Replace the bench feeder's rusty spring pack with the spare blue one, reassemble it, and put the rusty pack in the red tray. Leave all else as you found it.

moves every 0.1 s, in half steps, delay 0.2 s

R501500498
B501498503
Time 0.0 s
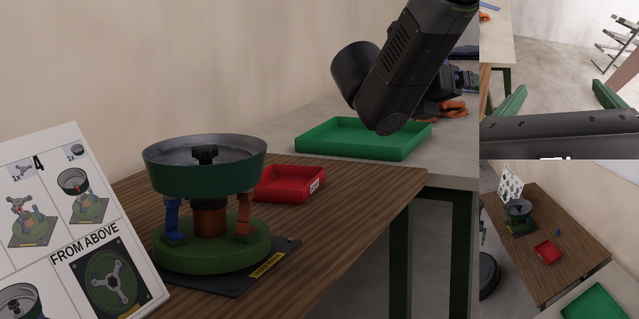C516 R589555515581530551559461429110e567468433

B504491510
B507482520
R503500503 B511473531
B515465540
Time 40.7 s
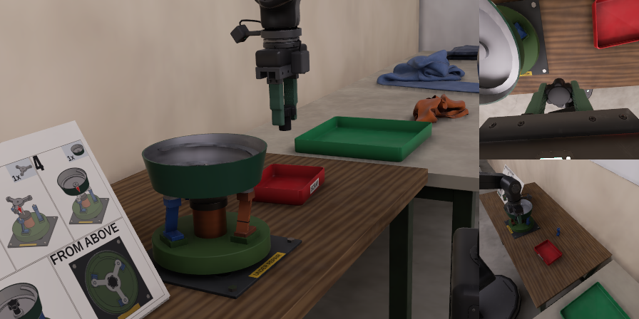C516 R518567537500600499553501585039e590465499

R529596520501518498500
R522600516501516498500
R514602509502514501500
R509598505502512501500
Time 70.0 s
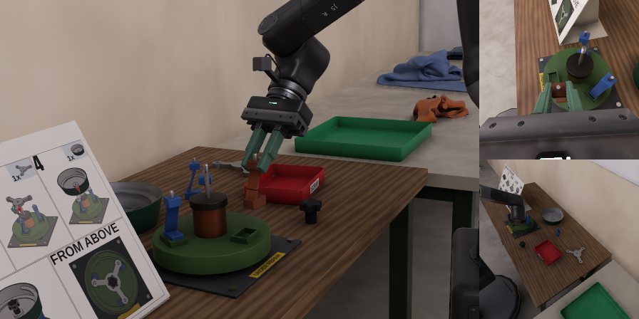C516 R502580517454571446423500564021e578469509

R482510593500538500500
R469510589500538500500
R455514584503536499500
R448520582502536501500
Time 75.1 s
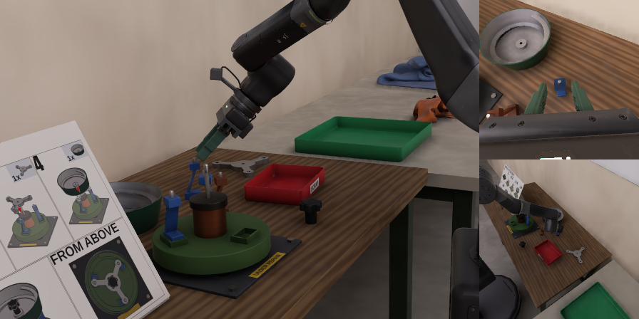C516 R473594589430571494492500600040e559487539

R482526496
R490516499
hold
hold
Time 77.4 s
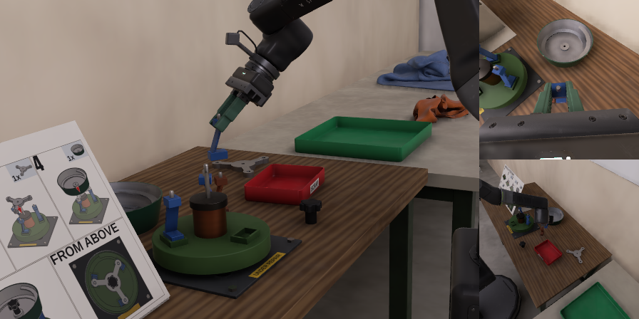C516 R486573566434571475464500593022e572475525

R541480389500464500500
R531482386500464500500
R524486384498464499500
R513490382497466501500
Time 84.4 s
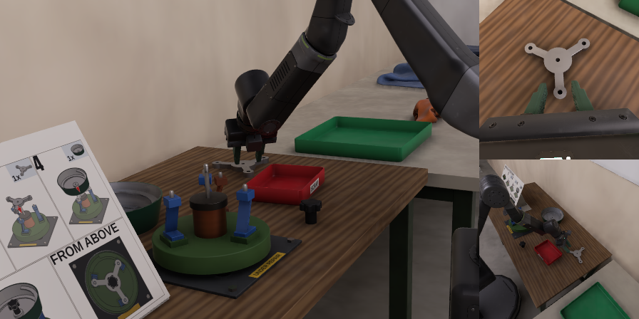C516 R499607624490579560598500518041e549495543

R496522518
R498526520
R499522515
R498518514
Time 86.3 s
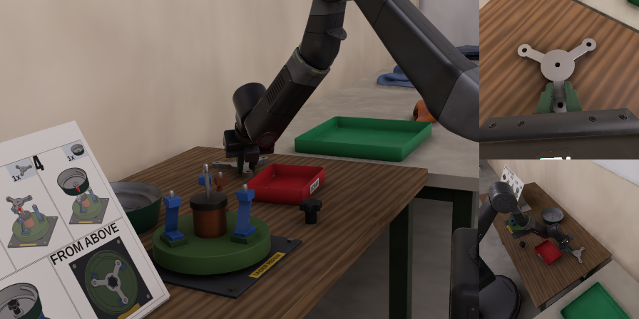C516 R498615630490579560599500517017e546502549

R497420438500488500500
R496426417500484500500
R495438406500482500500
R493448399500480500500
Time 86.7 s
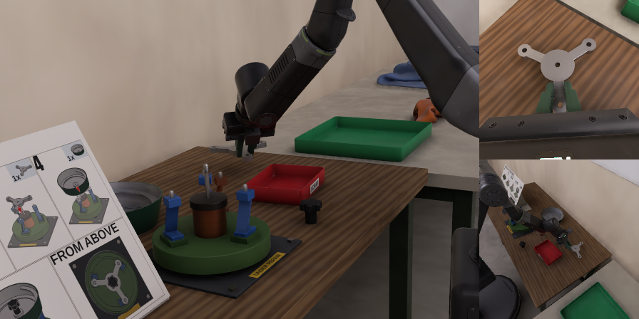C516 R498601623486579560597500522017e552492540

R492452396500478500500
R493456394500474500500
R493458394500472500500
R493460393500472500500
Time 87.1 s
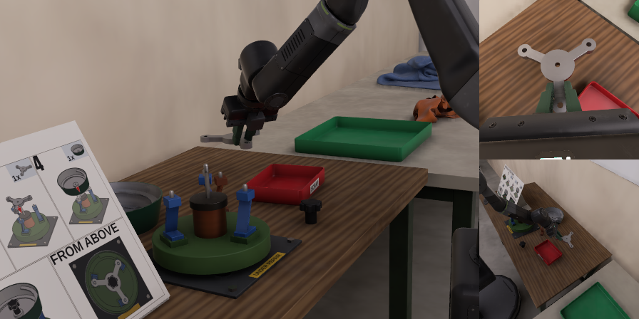C516 R496589602478579557593500536017e560481526

R493460393500472500500
R493462393499470502500
R492462390499470502500
R492462390500470500500
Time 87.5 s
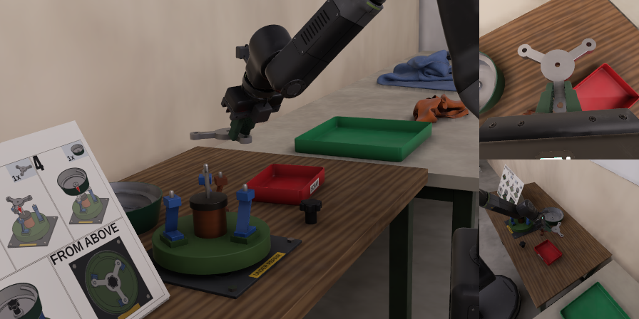C516 R495581579467579551584500555017e570473512

R494462391500470500500
R494464391500470500500
R494464391500472500500
R492468390500474500500
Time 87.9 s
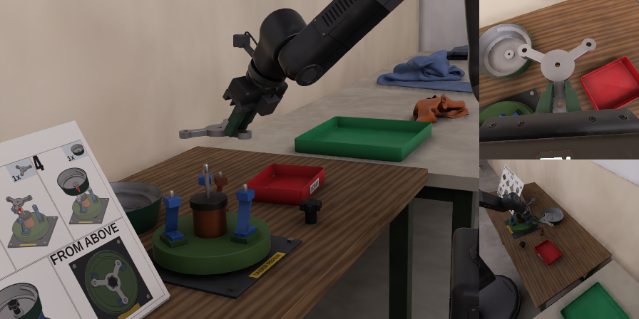C516 R493573556456579543570500572017e581467502

R493468388500474500500
R493472388499476502500
R494480389497480501500
R495496393498482499500
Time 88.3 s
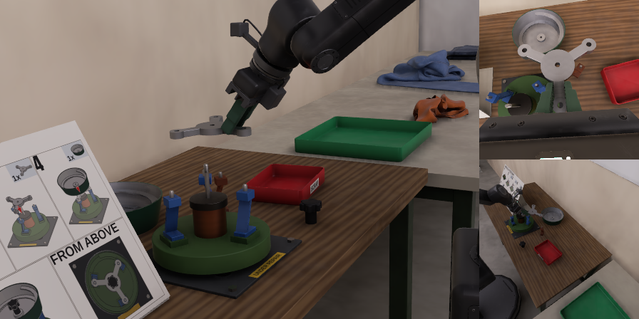C516 R492566533449579534554499584017e592465495

R494516401500486500500
R495534433500490500500
R497544465
R497532489
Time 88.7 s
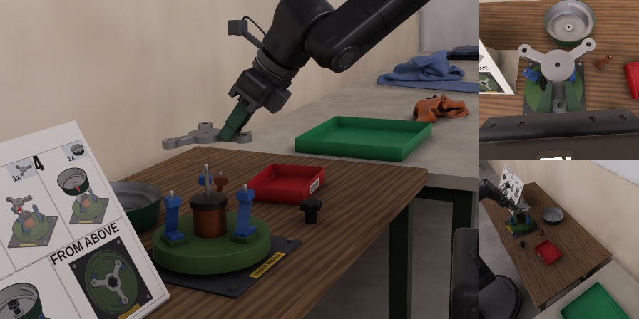C516 R491565510445579526543500590017e596464492

hold
R502500501
hold
hold
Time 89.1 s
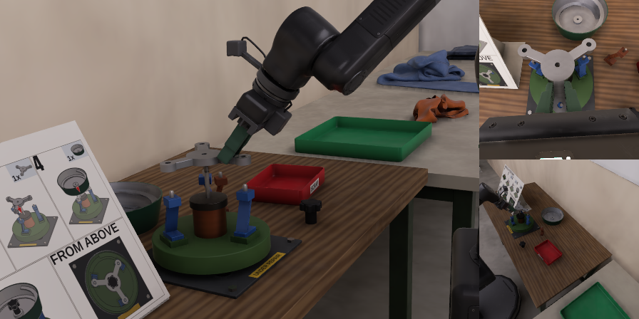C516 R490572506445579525541500591017e591465491

hold
hold
hold
R501498503
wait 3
R500504500501498503500
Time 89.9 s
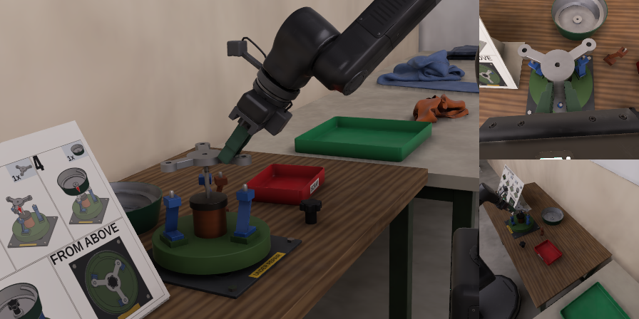C516 R490572506445579525541500591017e591465491

R503510499
R502510501
R502502501
hold
hold
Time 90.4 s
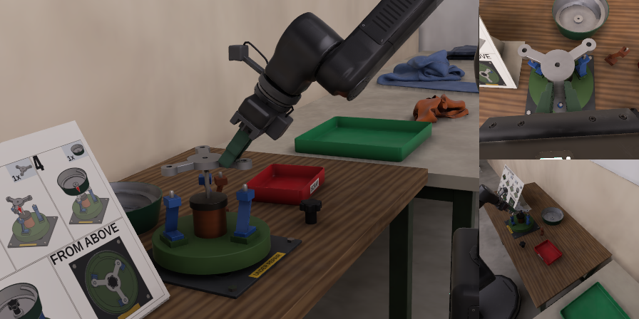C516 R490574506444579525540500592017e590465491

R502504501
R500512500
R500516500
R502514501
R502508501
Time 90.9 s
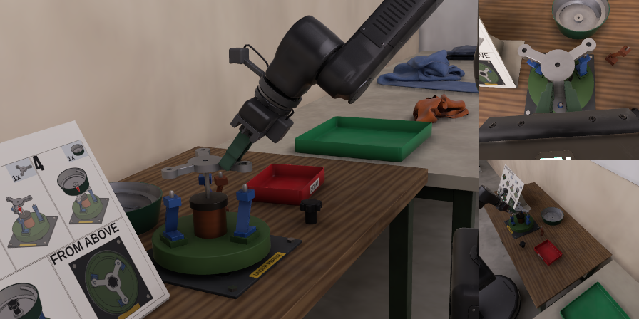C516 R490575506444579525540500592017e588466491

hold
hold
R501502503
R499502504
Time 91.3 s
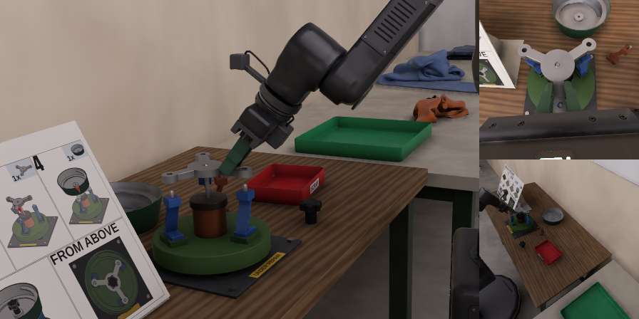C516 R490577506443578525540500592017e587466492

hold
R498498499
hold
R499496497
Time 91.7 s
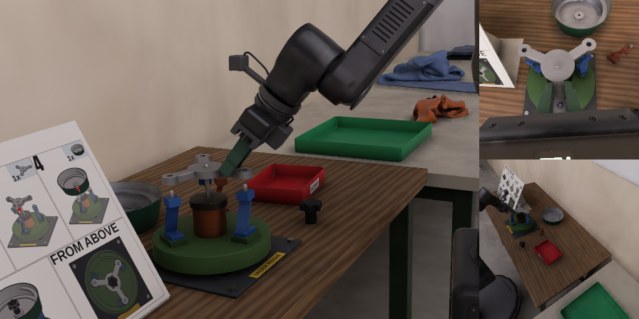C516 R490577506444579524540500592017e586466492

R501496496499500502500
R503496499
R504498501
hold
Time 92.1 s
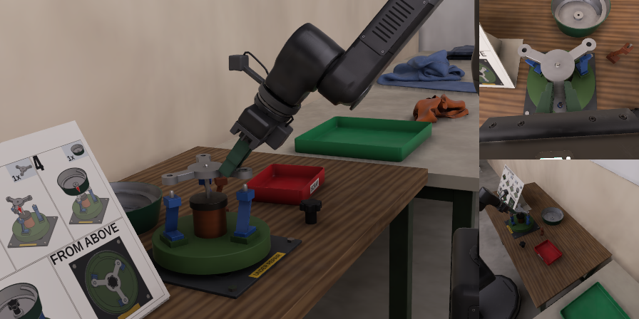C516 R490577506444579525541500591017e586466491

R501498503
R501496504
R499496502
hold
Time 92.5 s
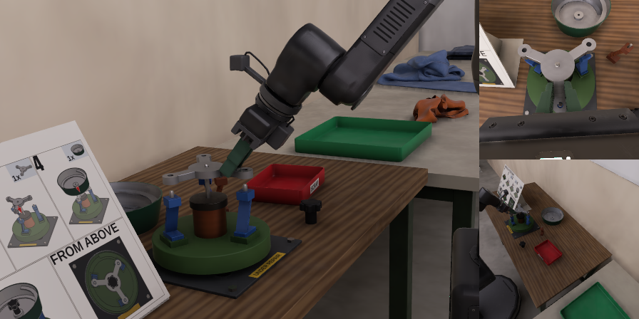C516 R491577506444579525540500592017e587466492

R500498500
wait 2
R500506500
R500512500
R500516500
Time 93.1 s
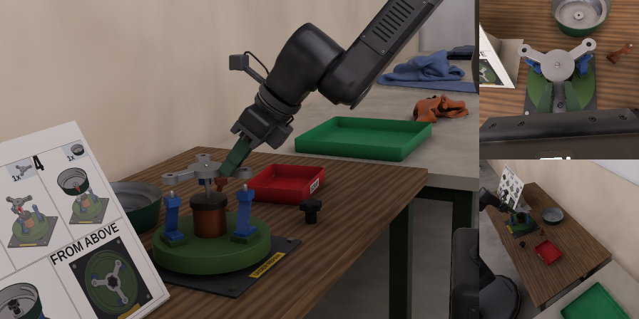C516 R490577506444579525540500592017e587466492

R500514500
R500510500
hold
hold
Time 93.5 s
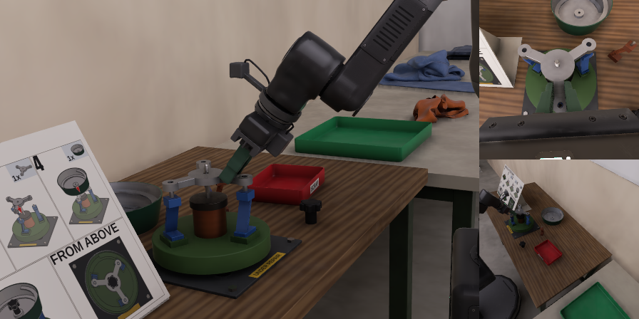C516 R490580506444579525540500591017e583467492

hold
R499506502
R499514502
R500512500
hold
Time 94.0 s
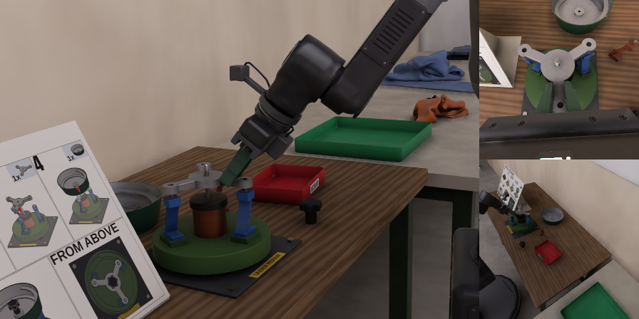C516 R490582506444579525540500592017e582467492

hold
R500500500500500500523
hold
hold
hold
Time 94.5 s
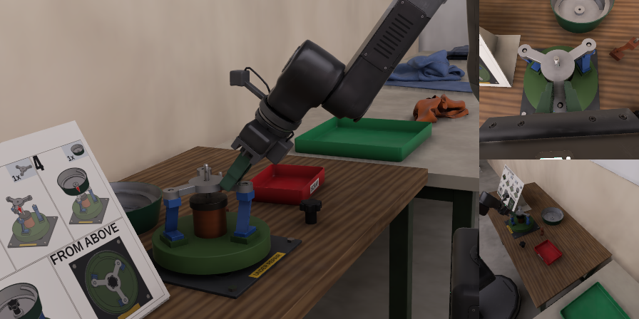C516 R490583506444579525540500591017e581467492

hold
hold
R504496501
R515478494
R527458490500500500514
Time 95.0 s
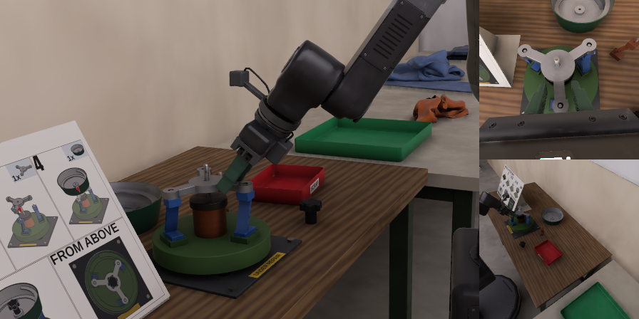C516 R490583506444579525540500591040e581467492

R531442489502502501500
R520434496503506499500
R489432520505514497500
R458440545508522496500
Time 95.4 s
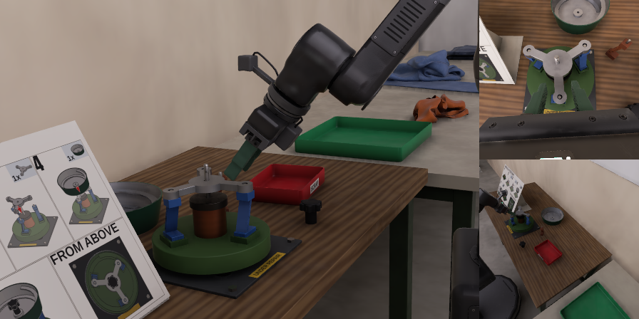C516 R494576504444579525541500591040e591465492

R433468564506526494500
R422498571505530491500
R419518574504532489500
R421528573501534485500
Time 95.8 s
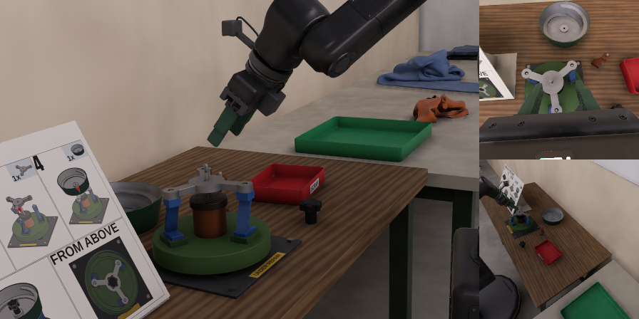C516 R487564512450579536553495585054e591465491

R424532570495532482500
R426536566488528479500
R427536562482522479500
R426538560478518478500
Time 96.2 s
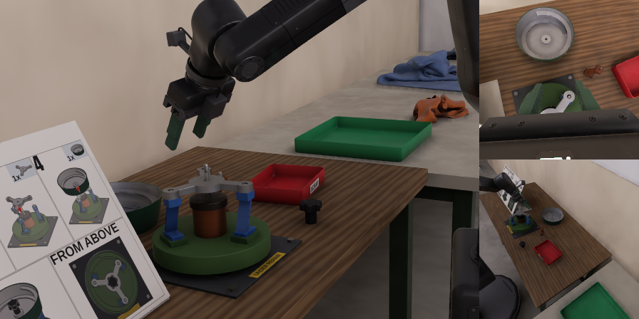C516 R470569527469584545570488570054e566472492

R424538559473512481500
R424538557470508484500
R424540557468502487500
R426546553470496490500
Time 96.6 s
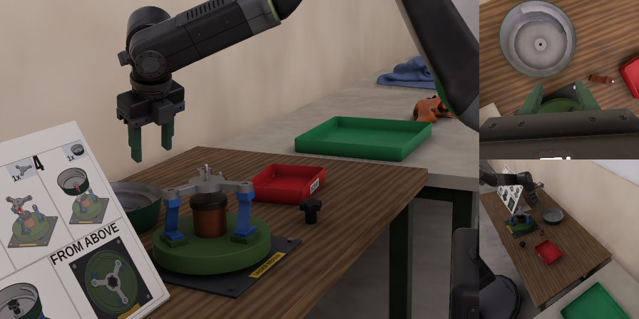C516 R454578540490594533577487562054e542487499

R429556550471494493500
R435562544474494496500
R453562533482494498500
R475554519489496501500
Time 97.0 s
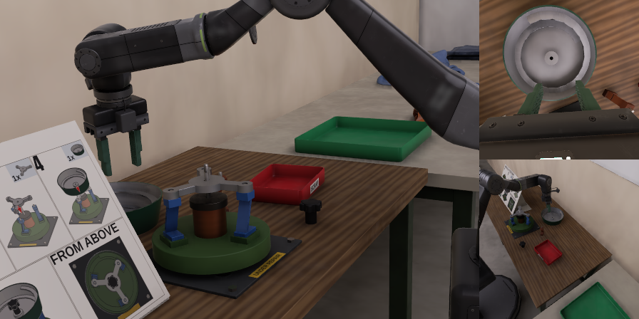C516 R438589552499599510576494565054e522509512

R490530505495498503500
hold
hold
R502498501
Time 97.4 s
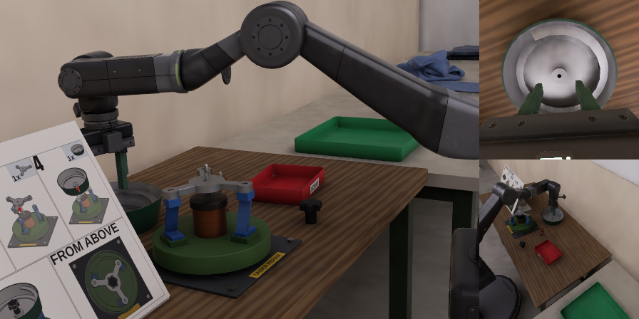C516 R431600557500600500574500568054e514525518

R502502501
R502518501500500500500
R503534499
R503538499
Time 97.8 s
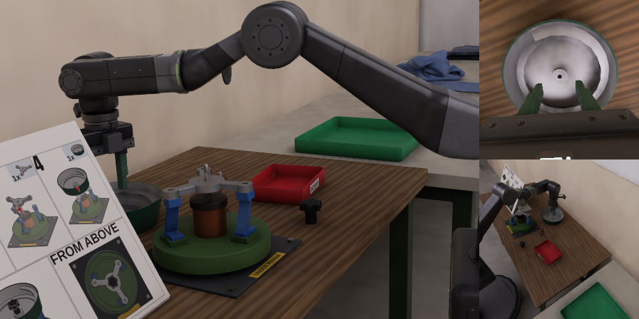C516 R431600557499600500574500568054e514524518

R502532501
R502528501
R503526499
R503526499
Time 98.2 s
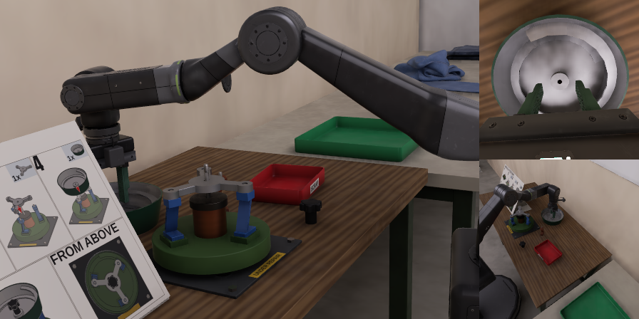C516 R431608557500600500574500568054e513527519

R503526499
R502516501
hold
hold
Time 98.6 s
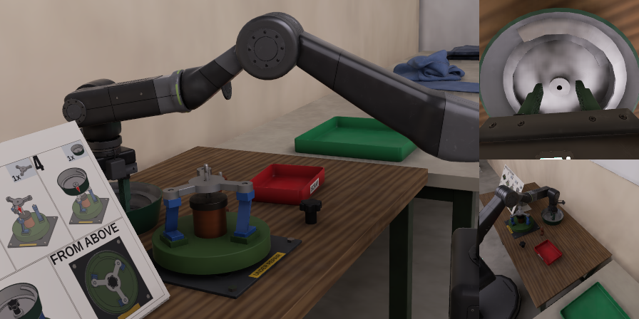C516 R431614557500600500574500568054e512529519

R503498499500500500460
R503498499500500500460
R501498498500500500460
hold
R502500501500500500460
